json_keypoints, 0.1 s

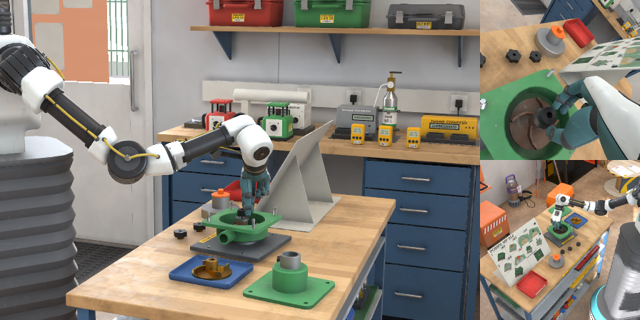R 528 -378 101, 0 0 -100, 50 87 0, 28, tips 16 24 125, 24 66 125, 6 67 125, -10 40 66, -21 39 59. Base. Camera -378 -1958 615, 48 86 -20, 87 -48 1
{"arm": {"points": [528.3, -377.3, 221.3, 515.8, -398.3, 101.4, 539.6, -357.0, 101.2], "thumb": [16.5, 23.9, 124.7], "index": [24.0, 66.2, 125.5], "middle": [6.3, 66.7, 125.4], "ring": [-9.7, 40.0, 66.4], "little": [-21.2, 39.2, 59.5]}, "base": [0.0, 0.0, 0.000]}

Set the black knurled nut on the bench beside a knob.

{"arm": {"points": [510.4, -387.9, 220.7, 499.3, -407.8, 100.8, 521.4, -369.5, 100.5], "thumb": [13.1, 28.0, 124.4], "index": [24.1, 66.4, 125.5], "middle": [6.5, 67.1, 125.3], "ring": [-9.7, 40.0, 66.5], "little": [-21.1, 39.2, 60.1]}, "base": [0.1, 0.0, 0.001]}
